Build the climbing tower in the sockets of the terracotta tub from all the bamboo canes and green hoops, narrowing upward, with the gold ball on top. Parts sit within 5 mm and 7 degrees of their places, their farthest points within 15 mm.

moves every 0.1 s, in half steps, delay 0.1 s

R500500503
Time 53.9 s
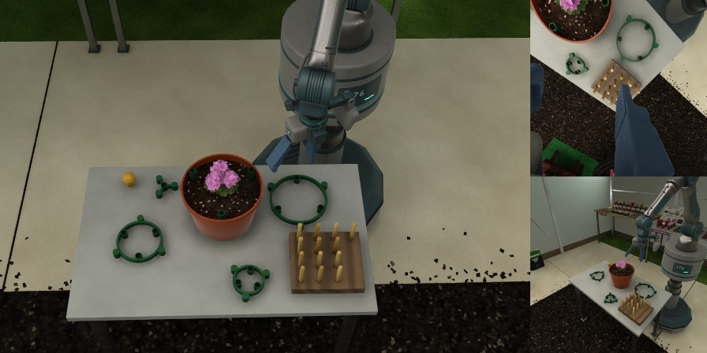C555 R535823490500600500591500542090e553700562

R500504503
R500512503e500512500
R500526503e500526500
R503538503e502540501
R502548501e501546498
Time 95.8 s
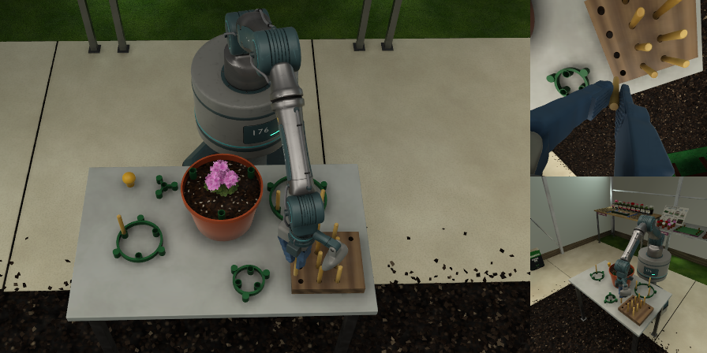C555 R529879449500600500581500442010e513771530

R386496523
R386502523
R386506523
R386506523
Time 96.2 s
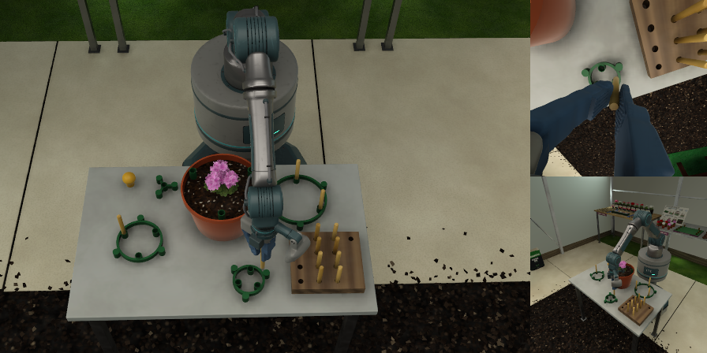C555 R506878453501600500581500442010e502765534

R386508523
R386508523
R386508523
R386508523
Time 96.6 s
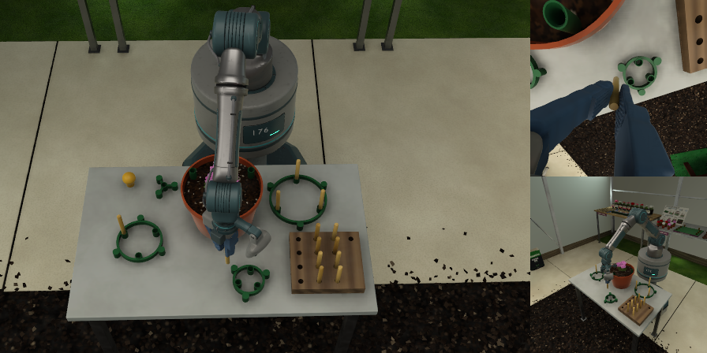C555 R482880457501600500582500442010e490763535

R387508524
R387510524
R386510523
R386512523
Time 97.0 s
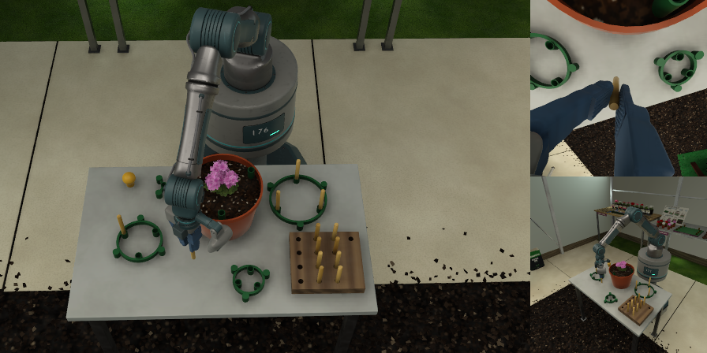C555 R459882461501600501582500442010e479763537

R386512523
R390514524
R394516522
R407520519
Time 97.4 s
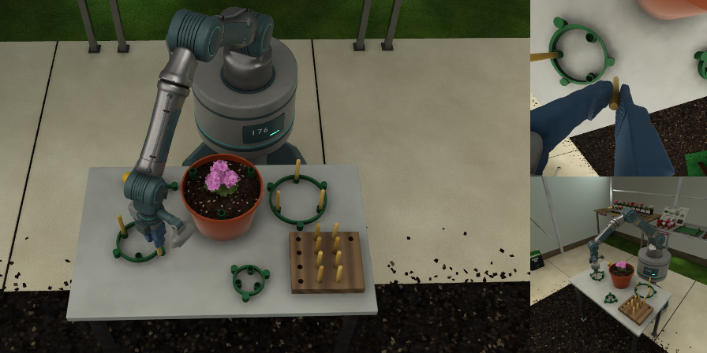C555 R436884465501600501581500442010e467766538

R426522515
R454518509
R482510506
R497502503
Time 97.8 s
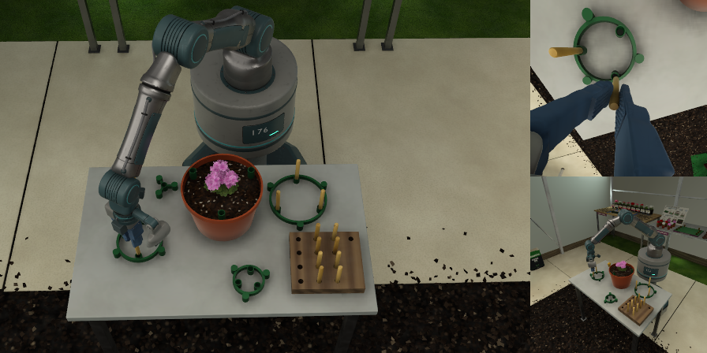C555 R422888468501600501582500442010e458771538

hold
hold
R500510503
R501520506499500502500
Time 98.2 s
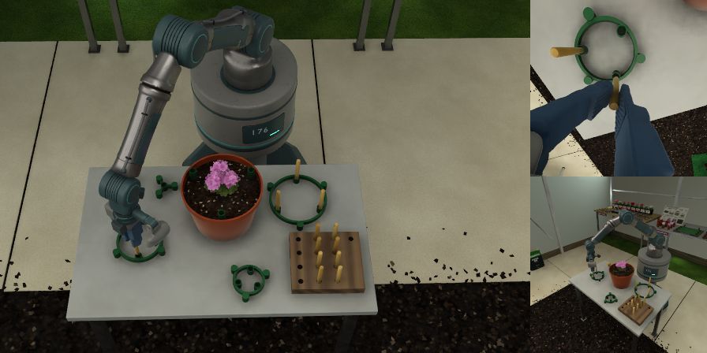C555 R422888468500600501582500442010e458771538

R501530506
R500532503
R502528501
R502522501
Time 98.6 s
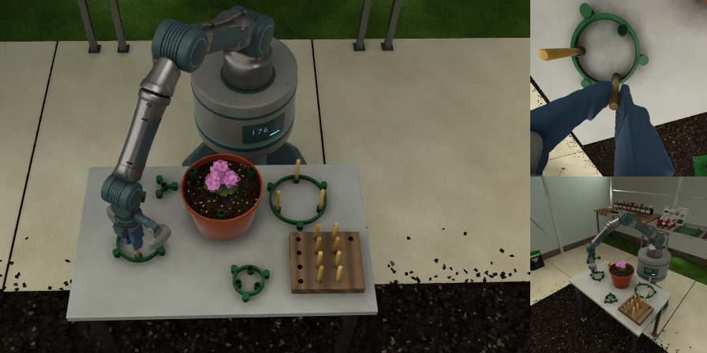C555 R422894468500600500582500442010e457773537

R502526501
R500528503
R500522503
hold
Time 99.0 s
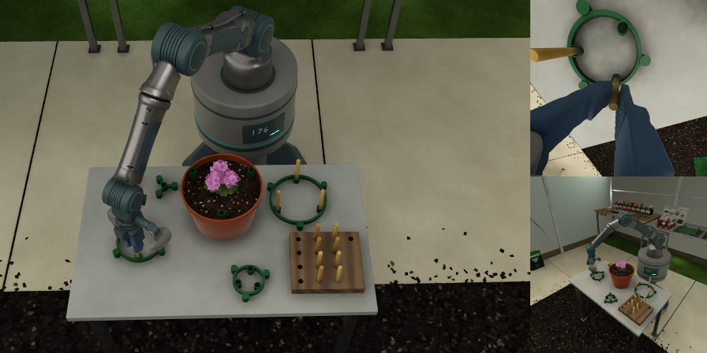C555 R422896468499600500581501442010e457775535

hold
R502508504
R502502504500500500510
R502502504500500500509
hold
R502498501
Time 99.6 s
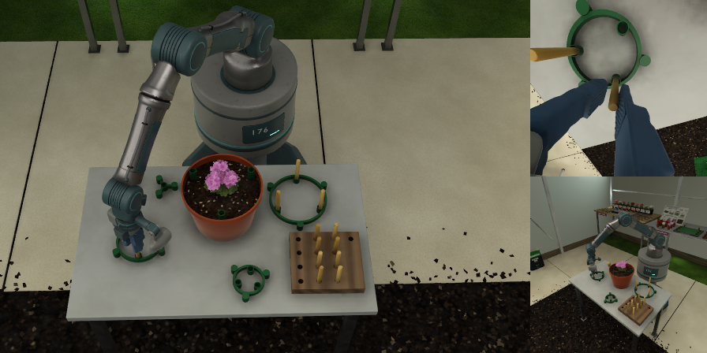C555 R422897468499600500581501442020e457775536

R502496501
R503490500
R506478499
R506454499
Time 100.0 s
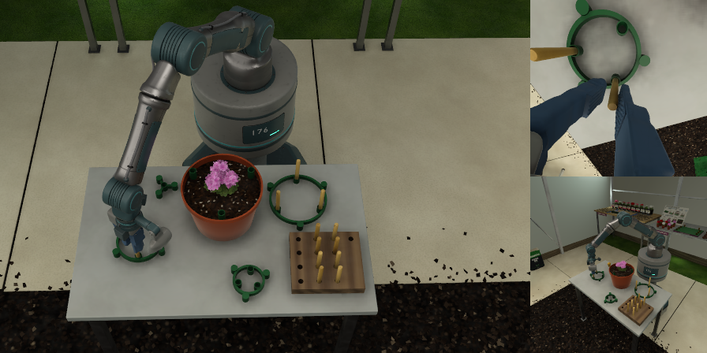C555 R423896468499600500581501442019e457774536

R507432501
R522414502
R544410503
R576426502
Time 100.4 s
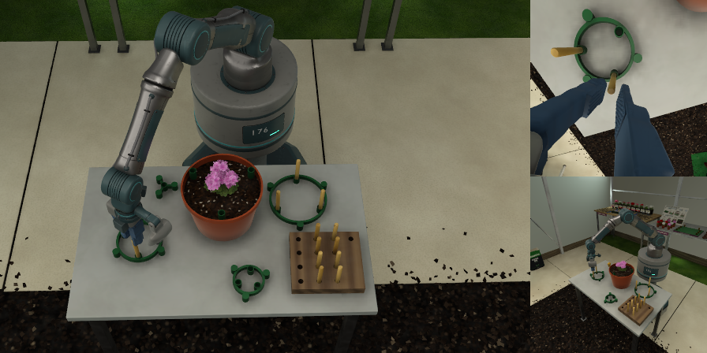C555 R424884468499600500581501442019e460768540

R598446503
R613464504
R616470504
R617474505
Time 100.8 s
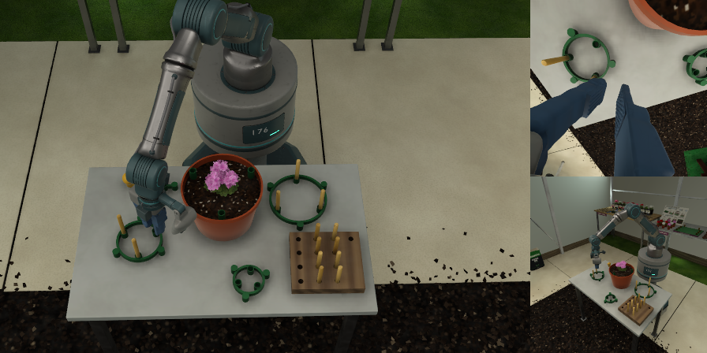C555 R443871468499600500581501442019e471758545

R617478505
R616482507
R617486508
R617490508
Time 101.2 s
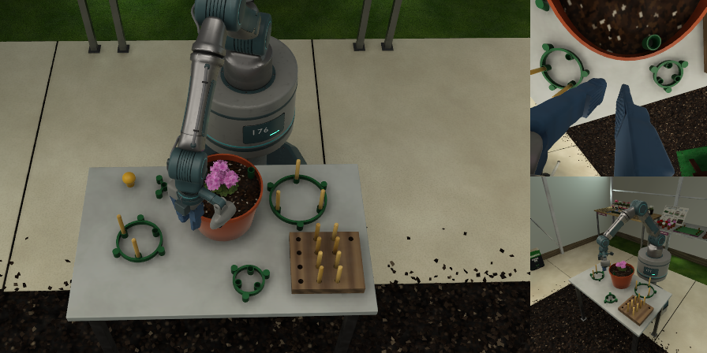C555 R466866469499600500581501442019e483752548

R619496509
R618502511
R618506514
R618512516
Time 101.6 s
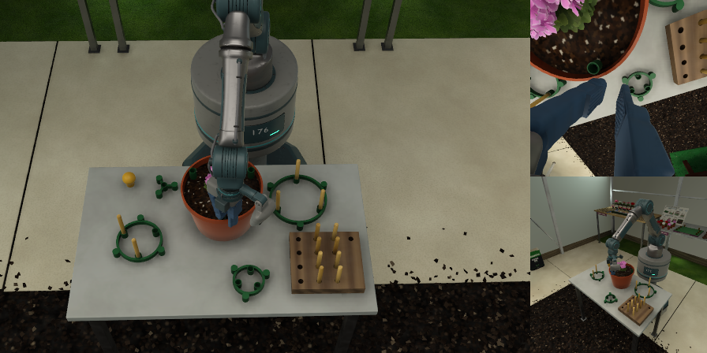C555 R490865471499600500581501442019e494749550

R617516518
R616522520
R614528521
R612534521
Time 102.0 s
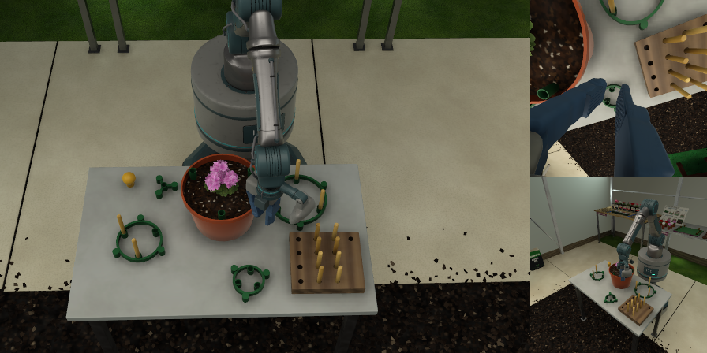C555 R514868474499600500581501442019e504749551

R610538520
R606540519
R597544520
R574546517
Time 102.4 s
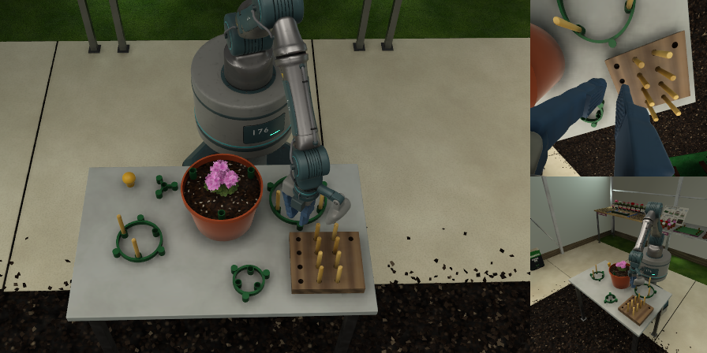C555 R536875478498600500581501442019e515752549

R550544512
R523528506
hold
hold
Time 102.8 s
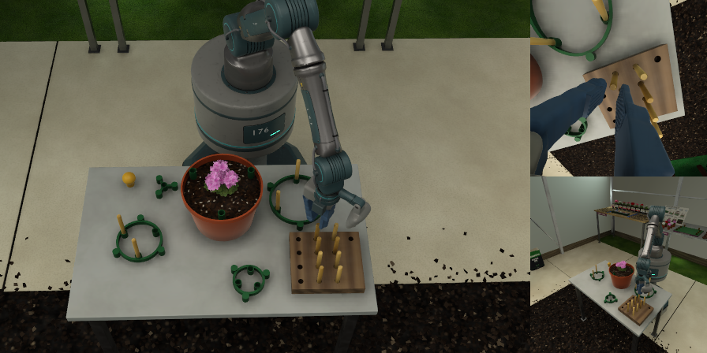C555 R548883480499600500581501442019e522756546

hold
hold
R500502500
R500514500
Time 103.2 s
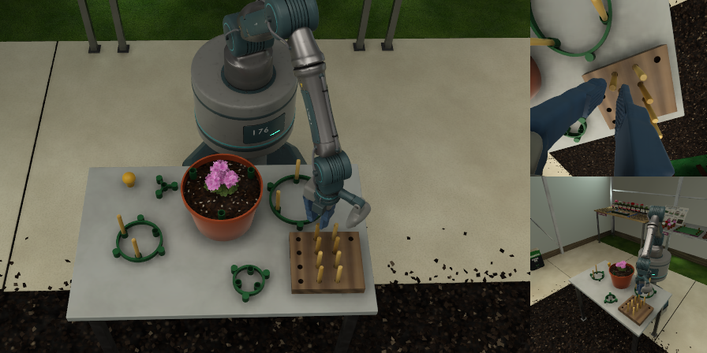C555 R548883480499600500581501442019e522756546

R499534502500502497500
R497550503
R497554503
R499542502
